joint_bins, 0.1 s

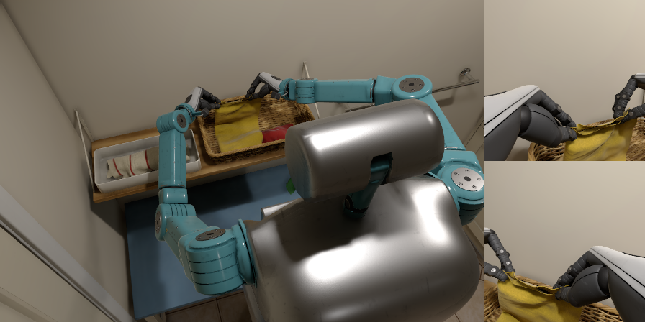R joints 87 22 -105 74 30 -21 109, 637 2 561, 23 62 -75, 96 -1 29, 0, tips 12 44 124, 21 49 125, 3 54 127. L joints 42 16 -18 75 57 -49 16, 637 118 560, 21 -71 -67, -96 0 -30, 0, tips 15 -40 125, 22 -52 126, 3 -45 124. Torso joints 649. Base. Camera -242 246 1386, 60 -14 -79, -27 -96 -3

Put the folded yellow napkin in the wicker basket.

129 130 127 135 131 124 128 0 128 128 128 128 128 128 128 128 128 124 130 128 135 125 124 135 1 128 128 128 128 128 128 128 128 128 128 128 128 128
